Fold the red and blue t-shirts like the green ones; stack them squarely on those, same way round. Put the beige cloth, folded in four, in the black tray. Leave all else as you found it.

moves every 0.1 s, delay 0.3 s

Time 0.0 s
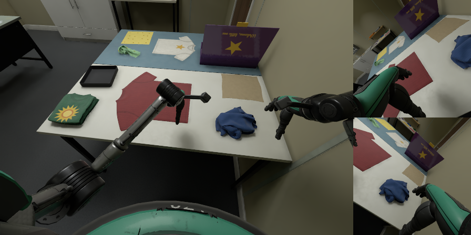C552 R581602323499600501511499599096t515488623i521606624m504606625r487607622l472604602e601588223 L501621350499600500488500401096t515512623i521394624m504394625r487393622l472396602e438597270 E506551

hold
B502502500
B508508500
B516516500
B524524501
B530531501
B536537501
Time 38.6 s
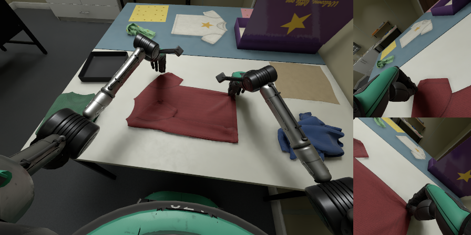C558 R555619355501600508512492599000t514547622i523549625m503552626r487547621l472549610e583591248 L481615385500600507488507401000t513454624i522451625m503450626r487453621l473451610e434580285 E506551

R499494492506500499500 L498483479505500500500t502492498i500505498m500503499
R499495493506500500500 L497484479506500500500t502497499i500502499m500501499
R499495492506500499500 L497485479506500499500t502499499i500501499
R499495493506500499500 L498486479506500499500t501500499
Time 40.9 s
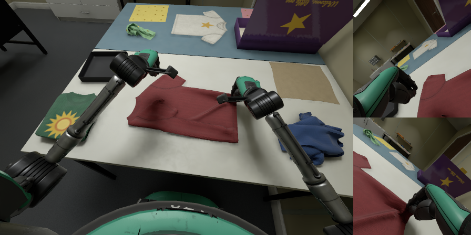C558 R554613346503594534512466593000t514547622i523549625m502552626r487547621l472549610e587594231 L478596358503594534488534407000t513456623i522449625m504449625r487449621l473447610e415590264 E506551

L508505520495500500500i499485501m500486500r500487500l501486500
L508506521495500501500i498492499m500491499r500493499l501492500
L508508522495500501500t501503500l501497499
L508510522495500501500t501500500i499500498
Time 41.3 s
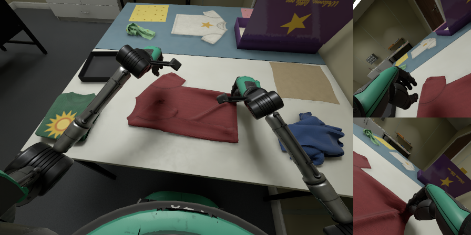C558 R554613346503594534512466593000t514547622i523549625m502552626r487547621l472549610e587594231 L480598365503596529488529405023t514472624i524434627m504434627r487434622l471433610e419589269 E506551

L508512522494500500500i500500499
L508513521494500500500l500499500
L507514520494500500500t501499500i500501500
L506515518494500501500
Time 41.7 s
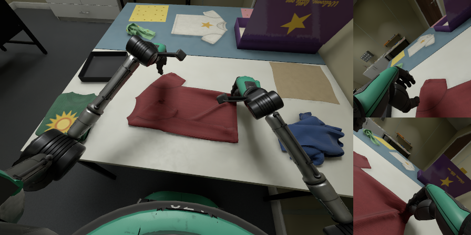C558 R554613346503594534512466593000t514547622i523549625m502552626r487547621l472549610e587594231 L483602373502598522488522403033t514477624i521429625m504430626r487430621l472428609e426586277 E506551

L506516517494500501500
L505517515495500501500
L504518514496500500500
L503520513496500500500
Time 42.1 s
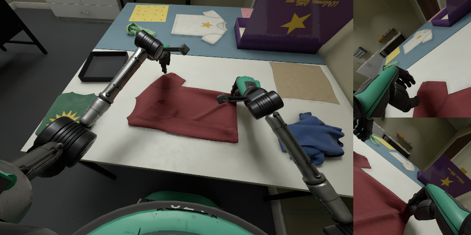C558 R554613346503594534512466593000t514547622i523549625m502552626r487547621l472549610e587594231 L487609382501599511488511401032t515477624i522430625m504430626r487430621l472428609e435581284 E506551

L503521511497500501500
L502521508497500501500
L502518504
L500517501
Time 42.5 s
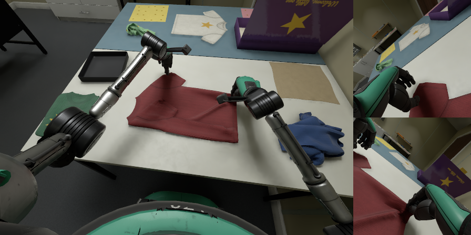C558 R554613346503594534512466593000t514547622i523549625m502552626r487547621l472549610e587594231 L488616387500600505488505401032t515476624i521430625m504430626r487430621l472428609e439579287 E506551

L500515500
L500513500
L500508500
hold
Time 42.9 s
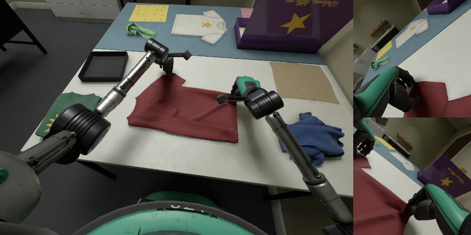C558 R554613346503594534512466593000t514547622i523549625m502552626r487547621l472549610e587594231 L488624388500600503487503401032t515476624i521430625m504430626r487430621l472428609e443578288 E506551

Lt500500501
Li499500500
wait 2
L498504498t501494500i500504500m500506500r500504500l500505500
L498504497
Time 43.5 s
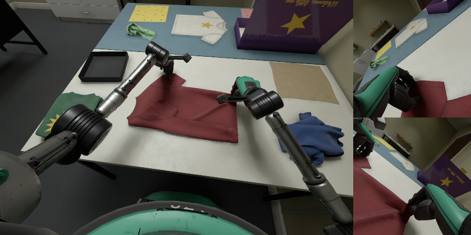C558 R554613346503594534512466593000t514547622i523549625m502552626r487547621l472549610e587594231 L489625389500600504487504401032t514477624i521430625m504430626r487430621l472428609e443578289 E506551

L498504497i500505500m500506500r500504500l500505500
L499504497t500495500i500505500m500506500r500504500l500505500
L499504497t500495500i500505500m500506500r500504500l500505500
L499504497i500505500m500506500r500504500l500505500
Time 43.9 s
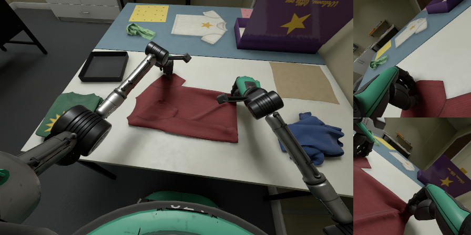C558 R554613346503594534512466593000t514547622i523549625m502552626r487547621l472549610e587594231 L488625388500600503487503401023t515472625i521434625m504435626r487433621l472432609e443578288 E506551

L498504497t501495500i500505500m500506500r500504500l500505500
L498504497t501495500i500505500m500506500r500504500l500505500
L499504496t500495500i500505500m500506499r500504500l500505500
L499504496t500495500i500505500m500506499r500504500l500505500
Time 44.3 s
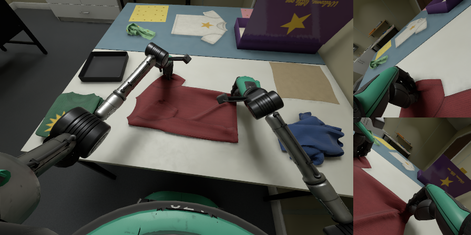C558 R554613346503594534512466593000t514547622i523549625m502552626r487547621l472549610e587594231 L488625387500600504487504401012t514468625i521440625m504441626r487438621l472438609e442579288 E506551

Lt500495500i500505500m500506500r500505500l501505500
Lt501495500i500506500m500505500r500505500l501505500
Lt500494500i500506499m500505499r500505500l500505500
Lm500502499r500505500l500505500
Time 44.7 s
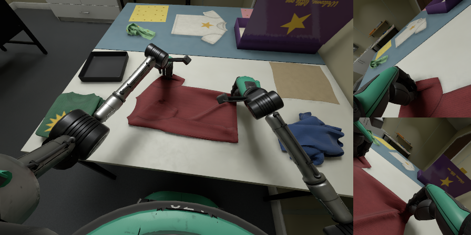C558 R554613346503594534512466593000t514547622i523549625m502552626r487547621l472549610e587594231 L488625386500600504487504401000t515462625i521445626m504448626r487443621l472444609e441580287 E506551

Lt502485495i500509497m501506498r500506500
L499504499t503473488i499515493m501510495
L499500499t504465482i498520491m502512494
L498495498
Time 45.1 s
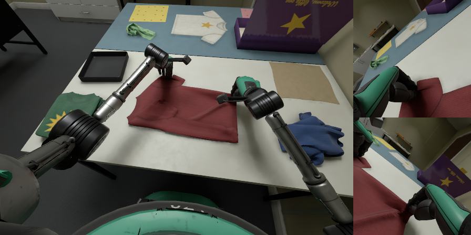C558 R554613346503594534512465593000t514547622i523549625m502552626r487547621l472549610e587594231 L488625386500600504487504401000t515461626i521447626m503450627r487450622l472451609e441580287 E506551

L498488496
L498484494
L498482492501500500500
L498483491502500499500
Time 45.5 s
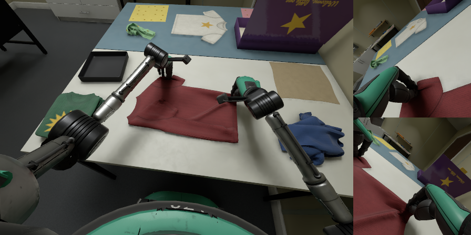C558 R554613346503594534512466593000t514547622i523549625m502552626r487547621l472549610e587594231 L488624385500600504487503401000t517460625i521447626m508450627r487453621l472451609e440580286 E506551

L497484490503500499500
L497486489504500500500e486505492
L497489488504500500500
L498491490
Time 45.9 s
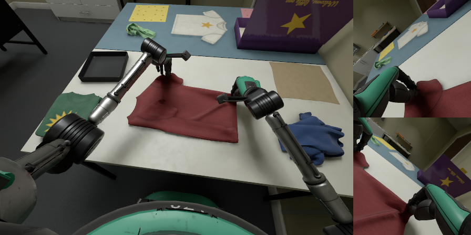C558 R554613346503594534512466593000t514547622i523549625m502552626r487547621l472549610e587594231 L487617382501600506488506401000t516460625i521447626m508450627r487453621l472451609e437581285 E506551

L499495494501500500500
hold
hold
hold
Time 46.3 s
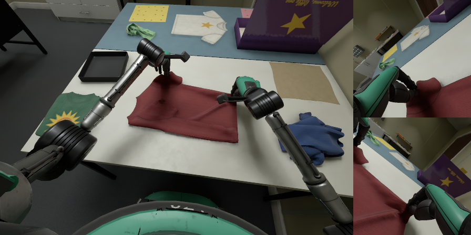C558 R554613346503594534512466593000t514547622i523549625m502552626r487547621l472549610e587594231 L486613378501599510488510401000t516460625i521447626m508450627r487453621l472451609e433584282 E506551

L500500499
hold
hold
hold
hold
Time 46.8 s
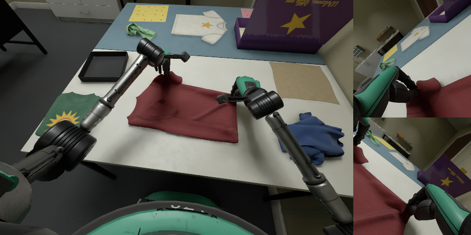C558 R554613346503594534512466593000t514547622i523549625m502552626r487547621l472549610e587594231 L486613377501599511488510401000t516460625i521447626m508450627r487453621l472451609e432584281 E506551

L499496498501500499500
L498493495502500499500
L497491493503500500500
L497490492503500500500
L497489491504500500500
L497489489504500499500
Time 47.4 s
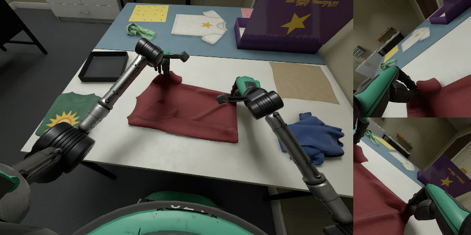C558 R554613346503594534512466593000t514547622i523549625m502552626r487547621l472549610e587594231 L486611376501599512488512402000t516460625i521447626m508450627r487453621l472451609e431584280 E506551

L497489488504500499500
L496489487504500499500
L495489486505500500500
L495489484506500500500
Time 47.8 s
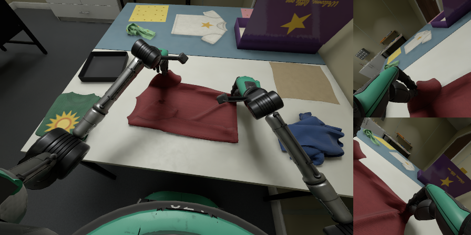C558 R554613346503594534512466593000t514547622i523549625m502552626r487547621l472549610e587594231 L484606372502598518488519402000t516460625i521447626m508450627r487453621l472451609e427586276 E506551

L494489483506500499500
L494490481506500499500
L494492480507500499500
L495495479507500499500
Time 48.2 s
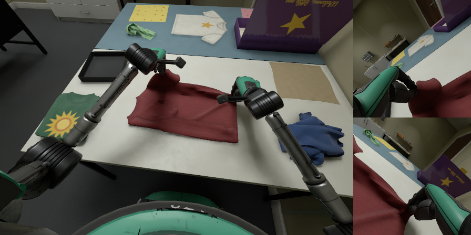C558 R554613346503594534512466593000t514547622i523549625m502552626r487547621l472549610e587594231 L482602366503596526488526404000t516460625i521447626m508450627r487453621l472451609e422589271 E506551

R500500498501500499500 L495499479507500500500e484504479
R499500497502500499500 L495503479507500500500e484503478
R499500496503500499500 L496507478507500499500
R499500495504500500500 L496510478507500499500
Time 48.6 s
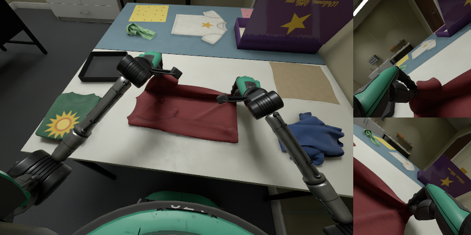C558 R554613346503594534512466593000t514547622i523549625m502552626r487547621l472549610e587594231 L480599359504594534489535407000t516460625i521447626m508450627r487453621l472451609e418591265 E506551

R499500494504500500500 L496511479507500499500
R499502493504500500500 L497512480507500499500
R499502493505500499500 L497512481506500499500
R499502492505500499500 L497512482505500500500
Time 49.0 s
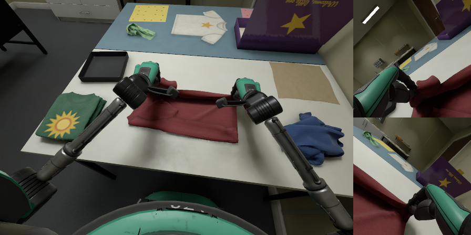C558 R554613344504592539511461591000t514547622i523549625m502552626r487547621l472549610e587594228 L479602351505590544489544411000t516460625i521447626m508450627r487453621l472451609e412592255 E506551

R499502491506500499500 L497512483504500500500
R499503491506500499500 L497513484503500500500
R499503490505500499500 L497512486502500500500
R499503490505500500500 L498512487502500500500e494498486
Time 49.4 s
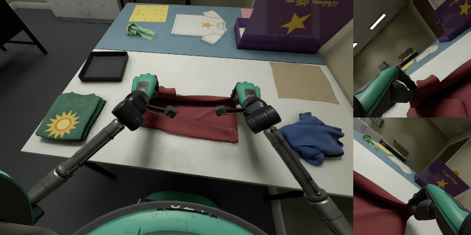C558 R554614342505589545511455589000t514547622i523549625m502552626r487547621l472549610e587595223 L477607344506586551489551415000t516460625i521447626m508450627r487453621l472451609e408593244 E506551

R499505490505500500500 L498512489502500500500
R498507490504500499500 L498513489502500500500
R498507491504500499500 L499511490502500499500
R498507491504500500500 L499511491502500499500
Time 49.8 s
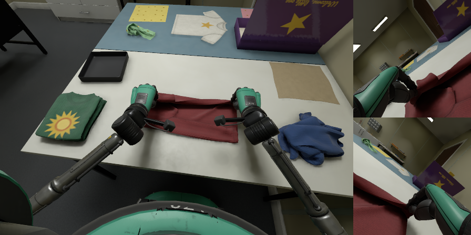C558 R553615337506585552511448585000t514547622i523549625m502552626r487547621l472549610e585596214 L476612337506584554489555417000t516460625i521447626m508450627r487453621l472451609e405593235 E506551

R499507492503500500500 L499509493
R499506493502500500500 L499508494501500500500
R499504496 L499505496
hold
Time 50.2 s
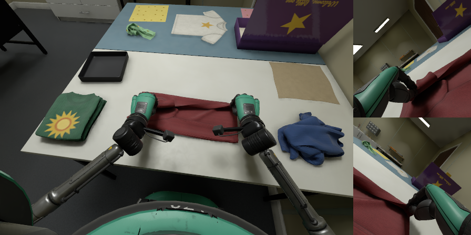C558 R553618334506582556510443582000t514547622i523549625m502552626r487547621l472549610e582596208 L476617334507582556490557418000t516460625i521447626m508450627r487453621l472451609e405592230 E506551

hold
hold
hold
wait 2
Rm502489495 Lt503467483l500499500
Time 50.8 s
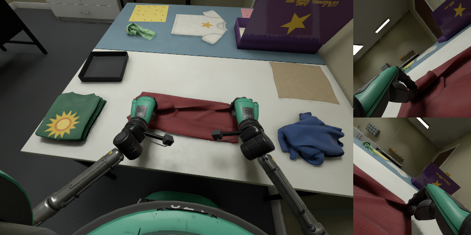C558 R552619333506582557510443581000t514547622i523549625m502552626r487547621l472549610e581596207 L475618333507582557490557419000t516460625i521447626m508450627r487453621l472451609e405592228 E506551

Rt503513493i498492496m502495497r500506501l499505500 Lt502478490i499512495m496504497r500495501l499494501
Rt502493500i499506500m501508499r499514501l498515501 Lt500499497i500495500m496493499r500490500l498488501
Rt501480502i500516500m501515499r500516500l500519500 Lt499514499i500486499m497482500r499481500l499482501
Rt501476503i499517501m501515500r500516500l501515500 Lt499517500i500485500m499486499r500485500l501483500
Rt501482502i499514500m501510500l501507499 Lt499516501i500487499m500488499r501492500l502490499
Rt500493500m500504500r500506500l501505499 Lt500506500i500495499r501494500l501495499
Rt500499500 Lt500501500i500499500m500497500
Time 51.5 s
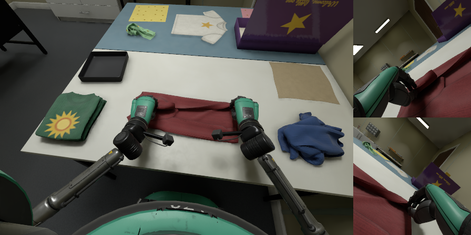C558 R552619333506582557510443581017t515531624i522562625m504565625r487563622l471567610e581596207 L475618333507582557490557419018t515469624i521436626m504436626r487436622l471434610e405592229 E506551

Rl501502500 Lr500497500
hold
hold
hold
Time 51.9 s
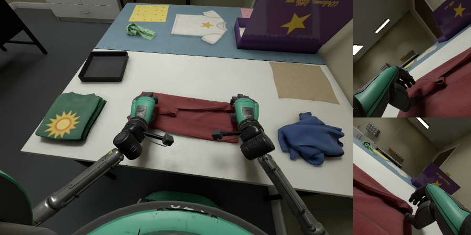C558 R552619333506582557510443581029t515525624i521569625m504569625r487569622l473571609e581596207 L475618333507582557490557419029t515475624i521431626m504431625r488431622l472429609e405592229 E506551

hold
R501500500498500500500 L500500500498500500500
R501500500496500500500 L500500500496500501500
R500500500495500500500 L500501499495500501500
R500500500494500501500 L500501499494500501500
R500500499492500501500 L500500499493500500500
R500499499492500501500e512496512 L500500498492500501500
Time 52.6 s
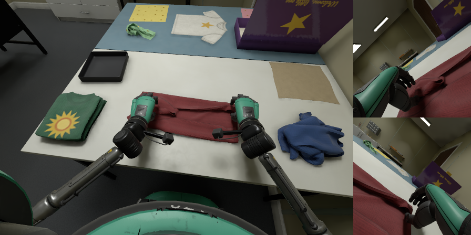C558 R553619333506584553510446584029t515525624i521569625m504569625r487569622l473571609e583596209 L475618333506584553489553416029t515475624i521431626m504431625r488431622l472429609e405592230 E506551

R500500499491500501500 L500501497491500501500
R500500498491500501500 L500501497490500501500
R500500497490500501500 L499501496490500501500
R499500497490500501500 L499501496490500501500
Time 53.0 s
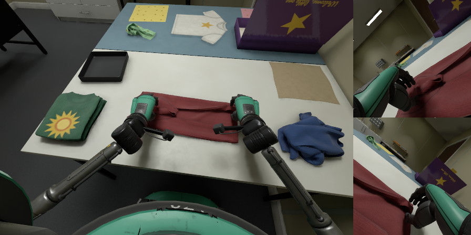C558 R552620332505590544511456589029t515525624i521569625m504569625r487569622l473571609e587595213 L475619331505590544489544411029t515475624i521431626m504431625r488431622l472429609e404592233 E506551

R499500497489500501500 L499501495489500502500
R499501496489500501500 L500500496489500502500
R500500496489500502500 L500501495489500501500
R500501496488500502500 L499501495488500501500
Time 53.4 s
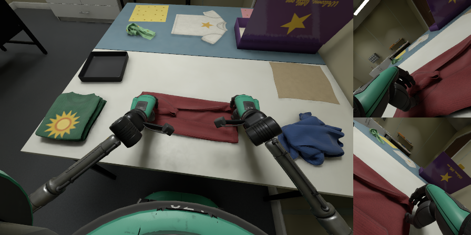C558 R552620331504595532512467594029t515525624i521569625m504569625r487569622l473571609e588594216 L475620330504595532488532406029t515475624i521431626m504431625r488431622l472429609e404592236 E506551

R500500496488500501500 L499501493488500501500
R499501495488500501500 L499500493488500502500
R499501494488500501500 L500501492488500502500
R499501493488500502500 L499501491488500501500
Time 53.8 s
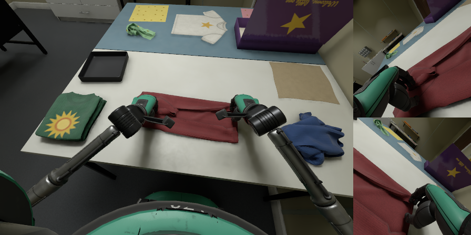C558 R552621328501599515512485598029t515525624i521569625m504569625r487569622l473571609e589594223 L475620326502599515488515402029t515475624i521431626m504431625r488431622l472429609e406592242 E506551

R499500490489500502500 L499501488489500501500
R499500486490500501500 L498500485490500501500
R498498480491500501500 L497500478491500501500e496498499
R498498476491500501500e506497496 L496499474492500501500
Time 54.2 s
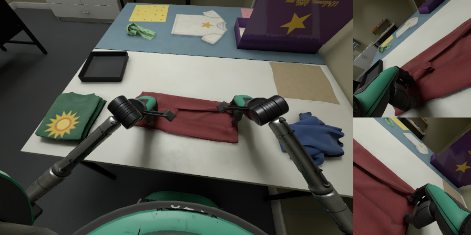C558 R551621325499600500512500599029t515525624i521569625m504569625r487569622l473571609e588594227 L474621323500600500488500401029t515475624i521431626m504431625r488431622l472429609e407593244 E506551

R498496477494500501500 L497498477494500501500
R498493482497500500500 L498494485
R499488486 L497490491
R500483489 L497484494
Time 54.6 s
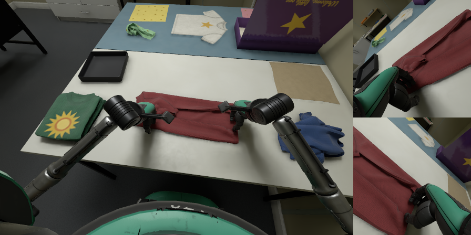C558 R551621317498599488512512599029t515525624i521569625m504569625r487569622l473571609e589593227 L473621313498599488488488401029t515475624i521431626m504431625r488431622l472429609e406592244 E506551

R501480492 L496480495
R501479494 L496478497
R501479496 L496478498
R501481497 L497480499
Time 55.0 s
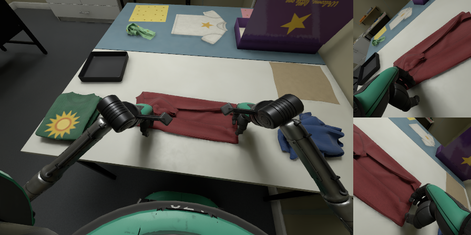C558 R550615311498599487512513598029t515525624i521569625m504569625r487569622l473571609e591592225 L472615309498599487488487402029t515475624i521431626m504431625r488431622l472429609e405591243 E506551

R501488499 L498487500
hold
L500499500
hold
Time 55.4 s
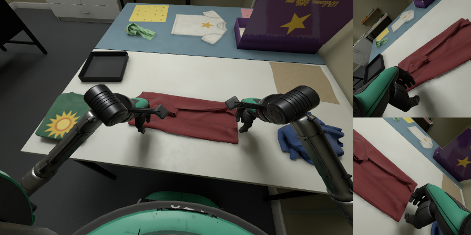C558 R551607309498599487512513598029t515525624i521569625m504569625r487569622l473571609e592592227 L470607309498599487488487402029t515475624i521431626m504431625r488431622l472429609e405591246 E506551

hold
R497499505t500505500i500496500m500495500r500494500l500495500 L501500507t500495500i500507500m500505500r500505500l500505500
R494499511501500500500 L502500514
R492500516t500505500i500496500m500495500r500494500l500495500 L504500520501500500500t500495500i500507499m500505500r500505500l500505500
R491501517502500500500t500504500i500496500m500495500r500494500l500495500 L504500522t500496500i500507499m500505500r500505500l501506500
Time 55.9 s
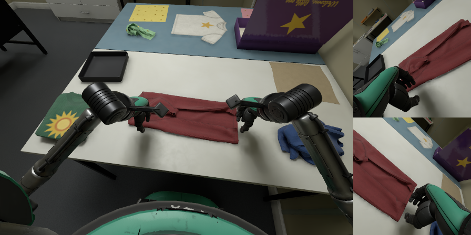C558 R551607310498599486512514598029t515525624i521569625m504569625r487569622l473571609e592592227 L470607309498599487488487402029t515475624i521431626m504431625r488431622l472429609e405591246 E506551

R491501519t500504500i500496500m500495500r500494500l500495500 L505500524502500500500t500496500i500506500m500505500r500505500l501506500
R490501520502500500500t500504500i500496500m500495500r500494500l500494500 L504501525502500500500t500496500m500505500r500505500l500506500
R490501521502500500500t499504500i500496500m500495500l500495500 L505501527503500500500t500496500m500505500r500505500l500504500
R491502522503500500500t499504500i500496500 L505502528t500496500
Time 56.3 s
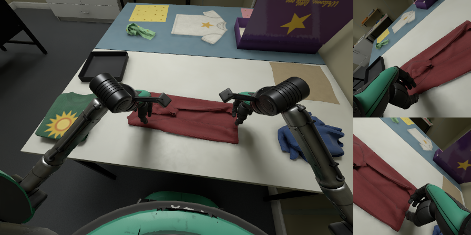C558 R548607316498599488512512599017t516531624i521563625m504562625r487561622l472564609e589593232 L472607317498599488488487402015t515469624i521441625m504438626r488438622l472436609e408591250 E506551

R492503522t500504500i500496500 L505502528502500499500t500499499i500502499m500501499
R492503522503500500500t501506498i500497499m500498499 L505503527503500499500t501493498i500505498m500502499
R493504522503500499500t500501500i500499500m500499500 L505503527t500499500i500501500m500501500
R494505521503500499500t500504499i500498500m500499500 L506504526503500500500t500494499i500502500m500502500
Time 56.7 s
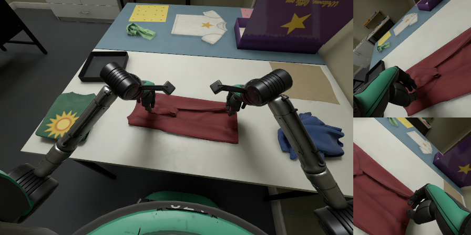C558 R543608326498600491512509599006t515536624i521558625m504556625r487556622l472558609e584593240 L474608330498600491488490401005t515464624i521444625m504444625r488443622l472441609e413591258 E506551

R496505520503500500500t501509497i500496499m500498499 L505504525503500500500t501490497i499505499m500503499
R497506519t500499500i500499500m500501500 L505506524503500499500t500501501i500498500m500499500
R498510519m500501500 L505509523
R499514519t499495502 L505513521501500500500m500498501
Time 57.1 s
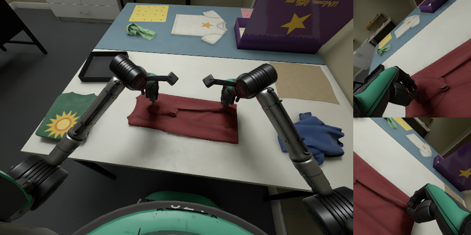C558 R541610335499600495512506599000t515542623i521555625m504555625r487556622l472558609e581593246 L476610341498600494488494401000t515458623i521447625m504446625r488444622l473441609e417591264 E506551

R499517516501500500500 L504517518
R500518510 L503520514
R500517504 L501520508
R500516501 L501518503
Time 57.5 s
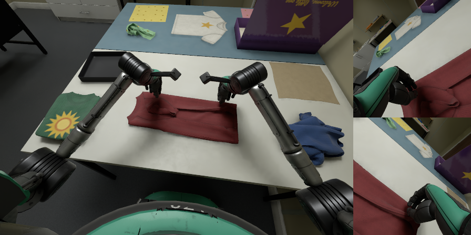C558 R540616342499600495512505599003t515538624i521555625m504556625r487556622l472558609e578592249 L478615349499600495488495401003t515462624i521444625m504444625r488444622l473441609e421591267 E506551

R500515500 L500517500
R500513499 L500515499
R500507499 L500509500
L500504500
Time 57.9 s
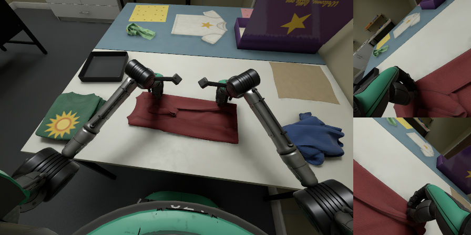C558 R540622344499600496512504599003t515538625i521555625m504556625r487556622l472558609e578593248 L479622352499600496488495401003t515462624i521444625m504444625r488444622l473441609e422591267 E506551

Ri500501501m500501501 Lt500501500
R500503500
Rt501499500i500502501
R500504499t501493500i500508501m500507501r500506500l500506500 L499502499t500507500i500493501m500493500r500494500l500494500
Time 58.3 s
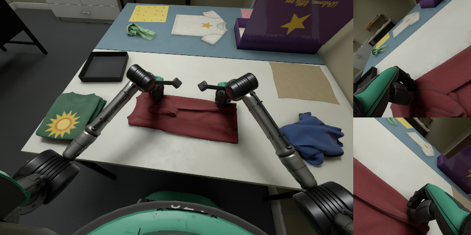C558 R540624344499600497512504599002t515538624i521554625m504555625r487556622l472558609e578594248 L479625352499600496488496401003t515462624i521444625m504444625r488444622l473441609e422592266 E506551

R500503498t501486499i500516500m501514501r500511500l500510500 L499502498t500515500i500486501m500486500r500492499l500490500
R500503497t501479499i499520499m501520500r500515500l498514500 L499502497t500523500i500479500m500483499r500488500l500485500
R500503496t500474498i499527499m501525500r500516500l500514500 L499502497t500529499i500474499m500476499r500486500l501487500
R500503496t500471497i499532497m501526499r500518500l500516500 L499502497t500532498i499470497m500472498r500483501l500484500
R500503497t500478498i500533496m501531497r501514500l500518499 L500502496t500536496i499465496m500470497r500480500l500485500
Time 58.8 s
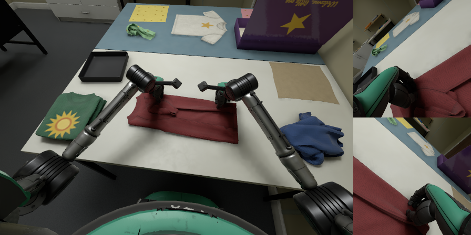C558 R540624343499600496512504599017t516530624i521561625m504563625r487564622l472566609e578594247 L479625351499600496488496401017t515469624i521438625m504436625r488437621l472434610e422592266 E506551

R500503497t499492501i500526496m500526497r500513499l501513499 L500502496t501532495i499469495m500471496r500483501l500485498
R500502497t499503502m500519498r500509499l501507499 L500501497t501528494i500472494m500474495r500481500l500487496
R501502496t500506502i501504500m499509500r500506499l501502499 L499500497t500508500i501478493m501476495r500480499l501489495
R501501496t500503501i501490504m499502501r500503500 L499500497t499495503i501497500m500486498r500481498
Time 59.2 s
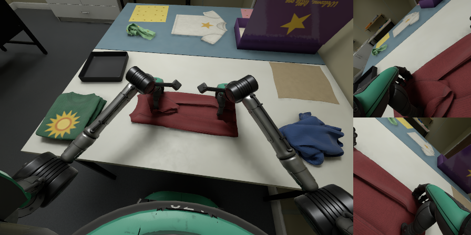C558 R540624342499600497512503599087t516499622i520602621m505598622r488587622l471589609e578594246 L479625350499600496488496401096t516510621i520397621m504399622r488412622l472411609e421592264 E506551

R500501496i501484505m499499502 L500500497t499493503i501511506m500505505r500485497l500493497
R500501496i500485504m499492503r500498501 L500500497t499494502i501515507m500515507l499494497
R500502496i500490502m500490503 L500500497i500510505m500515506l498494497
R500502496m500491502 L499500496t500498501i500506503m500510504r500504501l499495497
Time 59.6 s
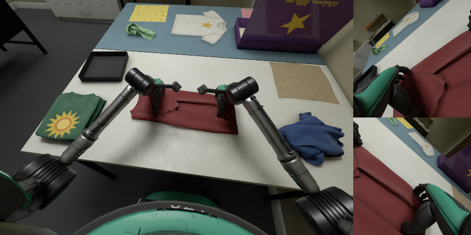C558 R540624340499600497512503599086t515504624i521603622m504606622r488593621l473589609e578594245 L478625348499600496488496401096t515517621i521381618m504377618r488392621l474403606e420593263 E506551

R500503495m500493501r500499500 L499501496m499507502r500506502l499496498
R500503495m500494501 L499501496i500503501r500506502
R500503495m500494501 L500502496m500504501
R500503495t500503500i500497500m500498500r500498500l499502499 L500502496m500503501
